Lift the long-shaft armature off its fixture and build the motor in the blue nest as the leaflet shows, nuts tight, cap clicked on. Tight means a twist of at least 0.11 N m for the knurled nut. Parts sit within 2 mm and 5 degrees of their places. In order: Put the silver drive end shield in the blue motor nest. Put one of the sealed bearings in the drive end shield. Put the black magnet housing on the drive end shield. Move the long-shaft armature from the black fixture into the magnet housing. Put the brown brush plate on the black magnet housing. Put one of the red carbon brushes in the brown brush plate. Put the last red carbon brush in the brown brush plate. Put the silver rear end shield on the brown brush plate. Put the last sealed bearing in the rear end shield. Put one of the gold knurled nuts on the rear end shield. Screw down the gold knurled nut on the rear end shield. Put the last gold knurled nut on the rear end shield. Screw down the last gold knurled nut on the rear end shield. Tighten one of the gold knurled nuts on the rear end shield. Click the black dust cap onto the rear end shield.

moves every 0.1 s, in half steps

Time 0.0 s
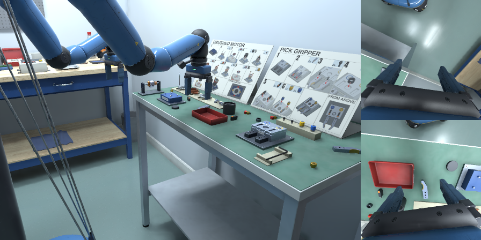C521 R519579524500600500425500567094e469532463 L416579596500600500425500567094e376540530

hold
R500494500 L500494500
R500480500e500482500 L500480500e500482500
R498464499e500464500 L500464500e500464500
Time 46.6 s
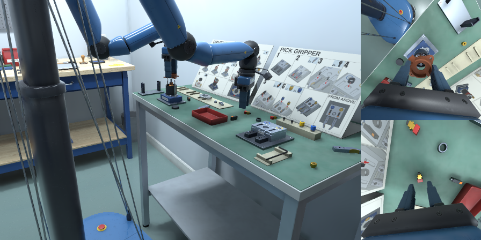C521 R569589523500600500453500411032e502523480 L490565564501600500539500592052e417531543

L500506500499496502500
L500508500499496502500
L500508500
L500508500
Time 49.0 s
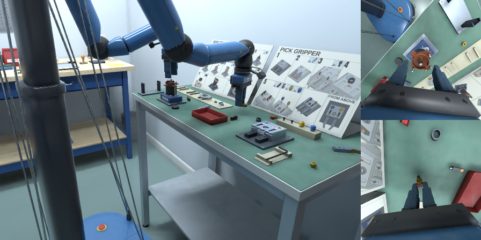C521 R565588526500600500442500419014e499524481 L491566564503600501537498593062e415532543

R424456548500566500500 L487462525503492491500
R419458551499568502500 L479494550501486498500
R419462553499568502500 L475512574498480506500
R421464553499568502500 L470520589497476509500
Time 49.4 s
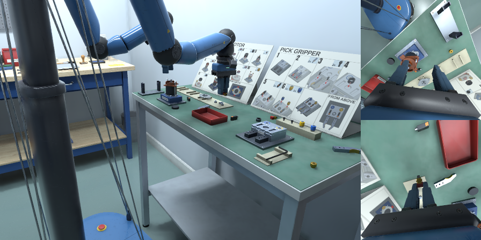C521 R545578538501600500407501464014e490527482 L485563577504600502525497597062e414532545

R421462553499568502500 L467524597495474509500
R421462553502568501500 L465524596496474507500
R419462551502568501500 L466522594499474504500
R419460551499566502500 L464522593502474501500
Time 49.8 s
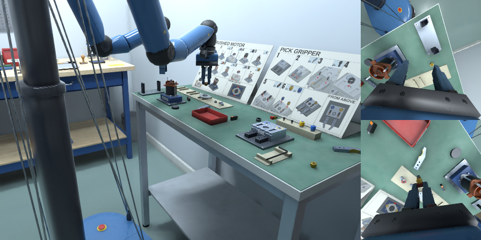C521 R528569550501600500401501516014e484528485 L478568598500600499505501600062e415530553

R419458553499568502500 L467520592502474501500
R421460553502568501500 L469520586502476501500
R421462553504566501500 L476516570502480501500
R423464552506566502500 L484510547502486501500
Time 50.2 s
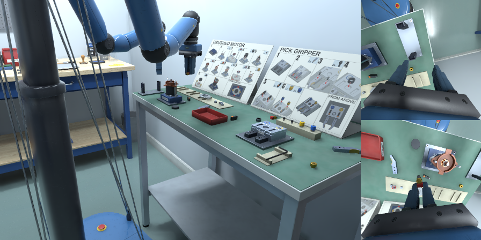C521 R510561562501600501422500562014e479527491 L472572615500600499488501599062e416528560

R430472546504564501500 L492504523
R438488538502556501500
R461522523499534502500
R485552508497512503500
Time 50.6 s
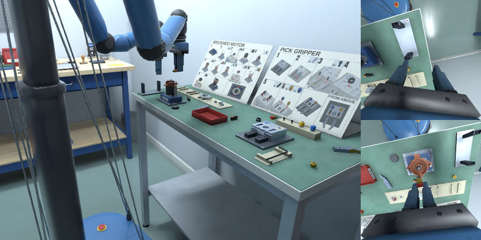C521 R499562569501600501447499585014e475525495 L471572617500600500487500599062e416528561

R497556501497502503500 L500500500
R502546501
R502526501
hold
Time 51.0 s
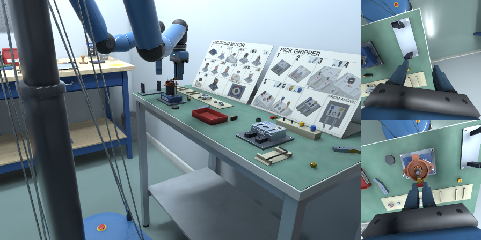C521 R499570569500600500447500585014e475526494 L471573617500600500487500599062e416528561

hold
R498500499500496500500
R499502502499494502500
R501502504
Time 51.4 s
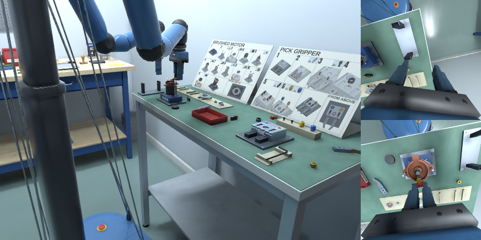C521 R499570570499600500445499583014e475526495 L471573617500600500487500599062e416528561

R501502503
R500502500
hold
hold
hold
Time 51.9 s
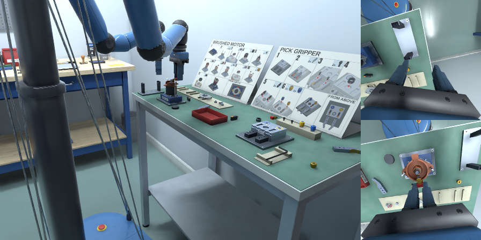C521 R499571570499600500445499583014e475526495 L471573617500600500487500599062e416528561

hold
R499500497
R499502497
hold
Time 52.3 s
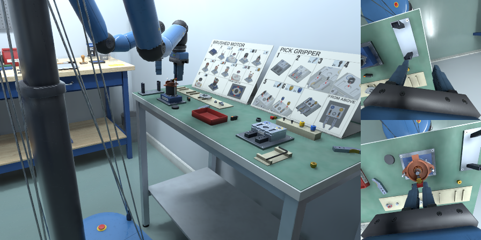C521 R499571569499600500445499583014e475526494 L471573617500600500487500599062e416528561

R500502500
R500504500
hold
hold
R500498500
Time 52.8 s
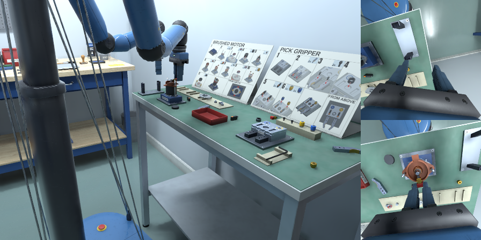C521 R499571569499600500445499583014e475526495 L471572617500600500487500599062e416528561

R500494500
R500494500
hold
R500500500
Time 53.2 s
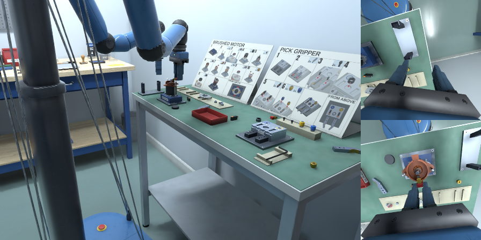C521 R499571570499600500445499583014e475526495 L471573617500600500487500599062e416528561

R500502500
R500504500
R500504500
R500504500
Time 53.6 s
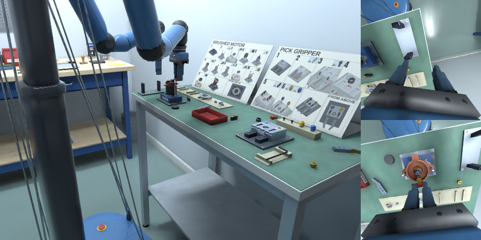C521 R499571570499600500445499583014e475526495 L471573617500600500487500599062e416528561

hold
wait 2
R500500500
R500502500
R500506500
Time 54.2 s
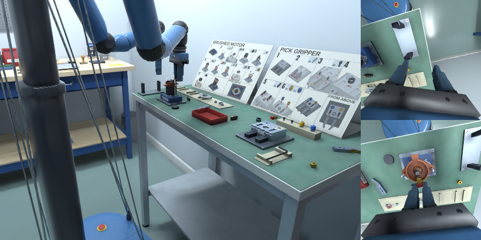C521 R499572570499600500445499583014e475526495 L471573617500600500487500599062e416528561

R500510500
R501510498
R501508498500500500514
R500504500500500500510
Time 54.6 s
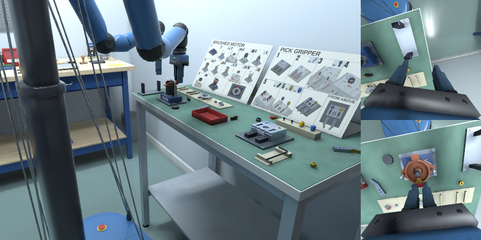C521 R499574570499600500445499583014e475526494 L471573617500600500487500599062e416528561

hold
hold
R500496500
R500476500
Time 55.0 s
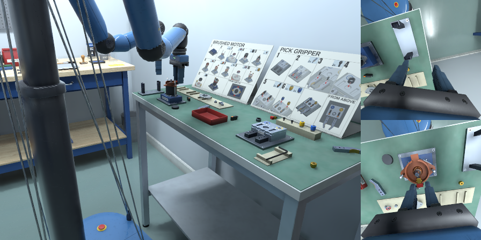C521 R499574570499600500445500583024e475526494 L471573617500600500487500599062e416528561

R503458499501498498508
R511462491500490500500
R524476481500478500500
R550496466500458500500
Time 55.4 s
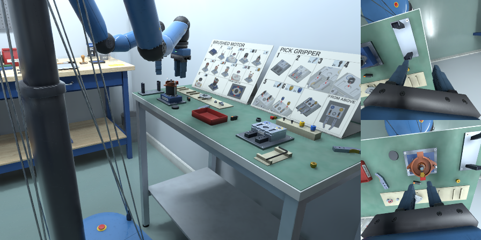C521 R502567568499600500438499578032e476526494 L471573617500600500487500599062e416528561

R572514450500440500500
R583522444500432500500
R584522440500428500500
R586520440500426500500
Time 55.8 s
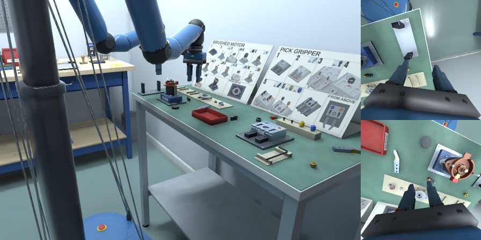C521 R519571556499600500408499539032e481528488 L471573617500600500487500599062e416528561

R586522440501426498500
R583522442501426498500
R583522442499426497500
R585520442499426497500
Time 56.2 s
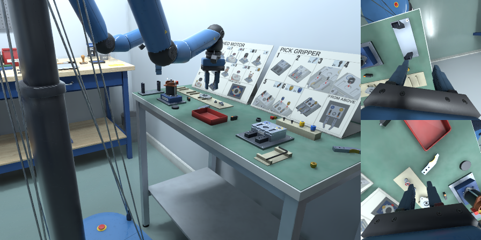C521 R538576543499600500402499483032e487528483 L471573617500600500487500599062e416528561

R586520440501426498500
R588522441500426500500
R588522441501426498500
R586520440501426498500
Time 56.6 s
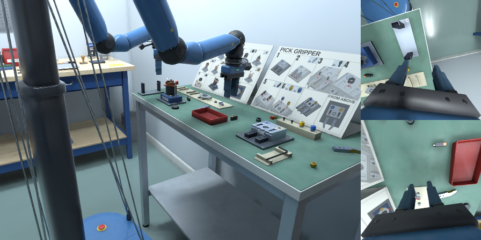C521 R555580531499600500422499438032e495526480 L471573617500600500487500599062e416528561

R585520442501426498500
R585520442501428498500
R585520442501428498500
R585520442501426498500
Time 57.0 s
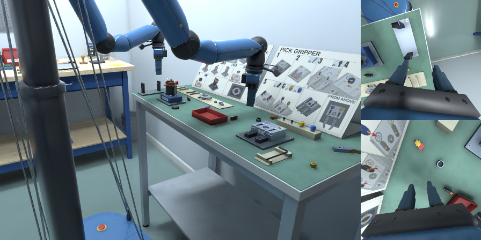C521 R574585518499600500467500406032e506521479 L471573617500600500487500599062e416528561

R580518445499430497500
R563514458499446497500
R543508472501462498500
R522504486500480500500
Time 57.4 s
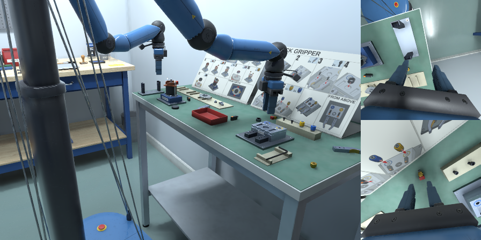C521 R591589506500600500516500401032e518513477 L471573617500600500487500599062e416528561

R506500496
hold
hold
hold
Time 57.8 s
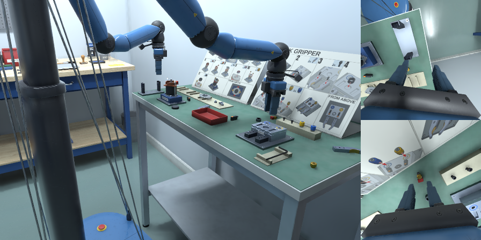C521 R592589506500600500518500402032e519512478 L471573617500600500487500599062e416528561

hold
R499500502
R499502502
hold
hold
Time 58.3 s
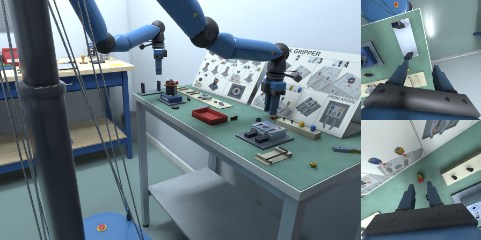C521 R592590506500600500518500402032e519512478 L471573617500600500487500599062e416528561

R500498500
hold
R500506500
R500518500
R500526500
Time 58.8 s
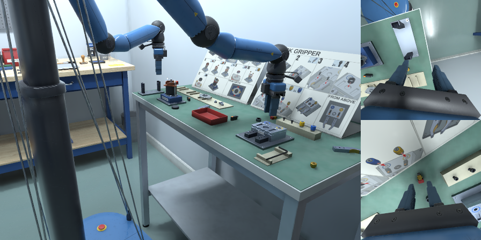C521 R592592506500600500518500402032e520511478 L471573617500600500487500599062e416528561

R502526501
R500520500
hold
hold
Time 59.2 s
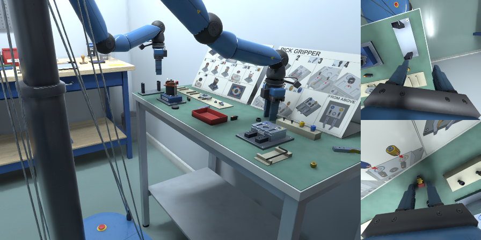C521 R592596506500600500518500402032e522509479 L471573617500600500487500599062e416528561

R499498497501500498476
hold
R500500500
hold
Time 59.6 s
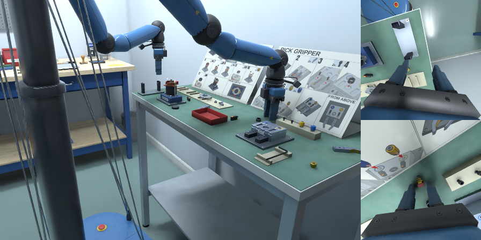C521 R592596506500600500518500402032e521510478 L471573617500600500487500599062e416528561

hold
hold
R498496499
R493478502
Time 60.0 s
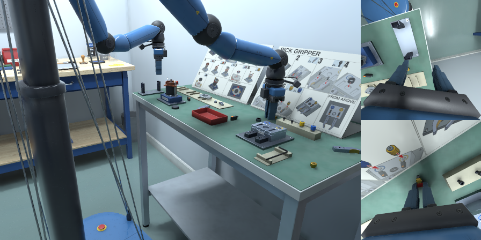C521 R592595506500600500518500402014e521510478 L471573617500600500487500599062e416528561

R483460507500498500500
R455458521500496500500
R427462534499492502500
R412468540499490502500
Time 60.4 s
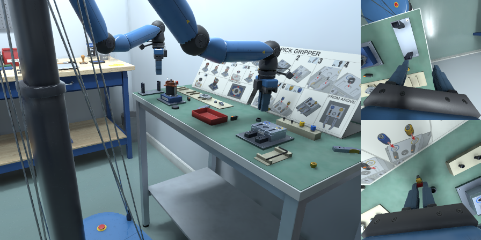C521 R583587510501600500521500402014e510519477 L471573617500600500487500599062e416528561

R407470542499492502500
R407472544499492502500
R409474543499490502500
R409474543500490500500
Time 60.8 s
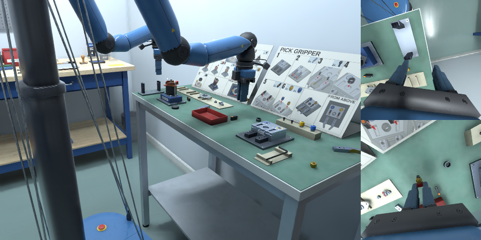C521 R563580520501600500528500404014e495527477 L471573617500600500487500599062e416528561

R409472543500492500500
R407472542501492503500
R407472542501492503500
R409472543499492502500
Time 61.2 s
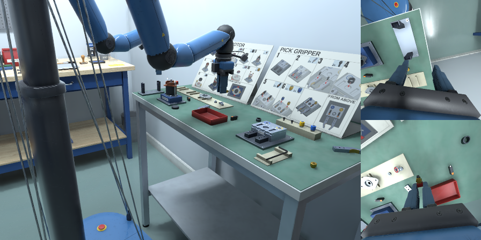C521 R545575528501600500533500406014e484530476 L471573617500600500487500599062e416528561

R409474543499490502500
R409474543499490502500
R409472543502492501500
R409472543504492499500
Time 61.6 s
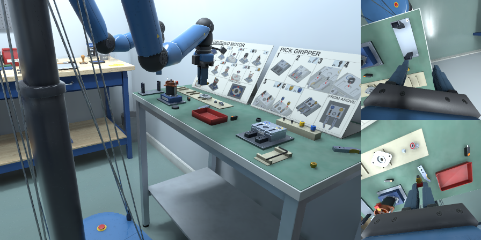C521 R523568539501600500541500409014e477532476 L471573617500600500487500599062e416528561

R407472542507492498500
R407472542510492497500
R409472543510490497500
R409472543511490499500
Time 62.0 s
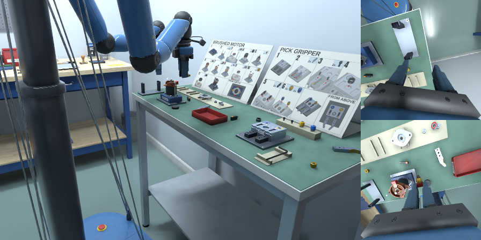C521 R502562548504600506547504412014e471533476 L471573617500600500487500599062e416528561

R412474542511492499500
R414482541506492500500
R424494538501492503500
R454526523488494504500
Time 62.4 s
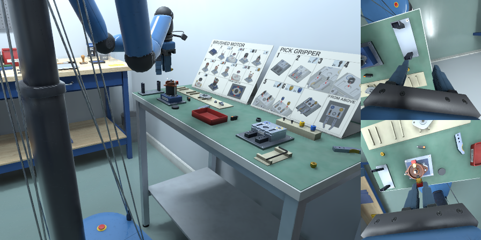C521 R484558557503599511552508415014e467532479 L471573617500600500487500599062e416528561

R482554509479498506500
R497558503484500505500
R500546500
R501524498
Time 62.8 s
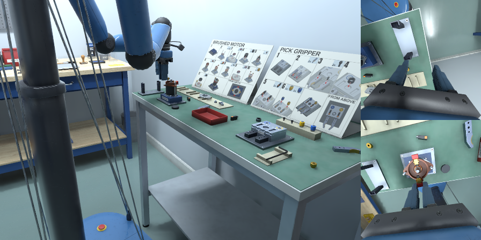C521 R481569558500600500553500415014e467531482 L471573617500600500487500599062e416528561

hold
hold
hold
R499500502500498500500
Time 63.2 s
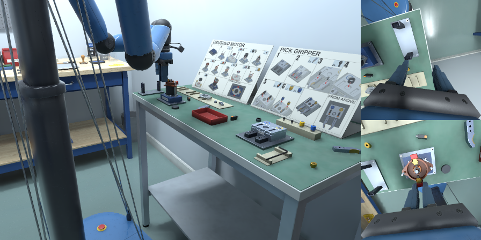C521 R481570558500600500553500415014e467531482 L471572617500600500487500599062e416528561

R499502502500496500500
hold
R500502500
hold
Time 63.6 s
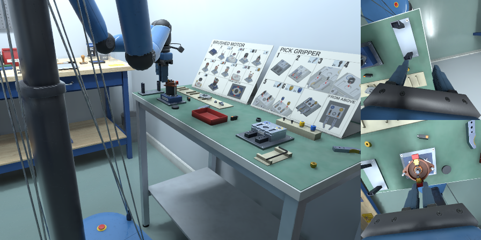C521 R481571558500600500554500416014e467531482 L471573617500600500487500599062e416528561

hold
hold
R500500500
R500502500
R501504498
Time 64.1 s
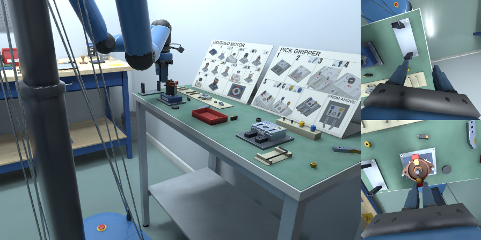C521 R481571558500600500554500416014e467531482 L471573617500600500487500599062e416528561

R499504497
hold
R500504500
R500504500
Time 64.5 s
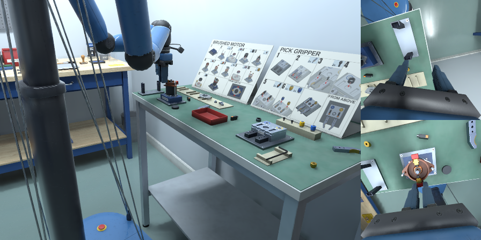C521 R481571558500600501554500416014e467532482 L471572617500600500487500599062e416528561

hold
hold
R500498500
R500494500
R500494500
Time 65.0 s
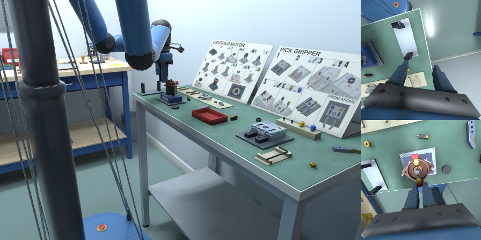C521 R481571558500600500554500416014e467532482 L471573617500600500487500599062e416528561

hold
R501500498
R500504500
R500504500
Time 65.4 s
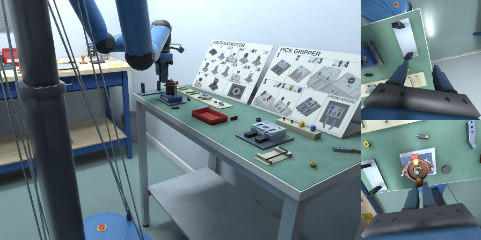C521 R481571558500600500554500416014e467532482 L471572617500600500487500599062e416528561

R500504500
hold
R500504500
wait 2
R500498500
R500494500
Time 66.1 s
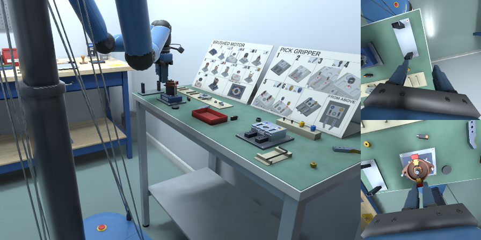C521 R481571558500600500554500416014e467532482 L471573617500600500487500599062e416528561

R500494500
hold
R499500497
R501504498
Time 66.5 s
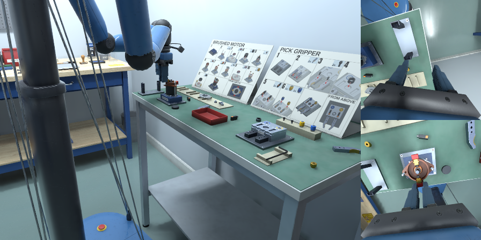C521 R481571558500600500554500416014e467532482 L471573617500600500487500599062e416528561

R500504500
R500504500
R500504500
hold
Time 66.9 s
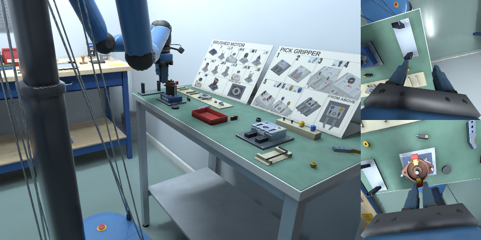C521 R481572558500600500554500416014e467532482 L471573617500600500487500599062e416528561

hold
hold
R498502499
hold
R498506499
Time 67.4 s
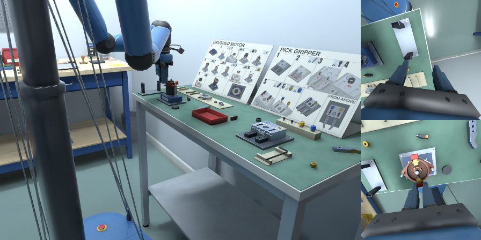C521 R481572558500600500554500416014e467532481 L471573617500600500487500599062e416528561

R498510499
R498510499
R499508497500498500514
R499504497500498500510
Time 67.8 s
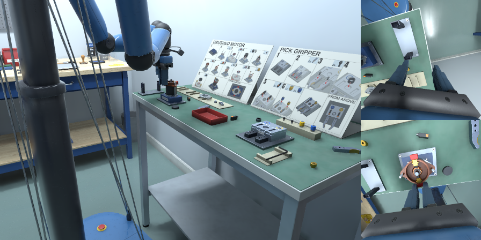C521 R481574558500600500555500416014e467532481 L471573617500600500487500599062e416528561

hold
hold
R500496500
R500478500
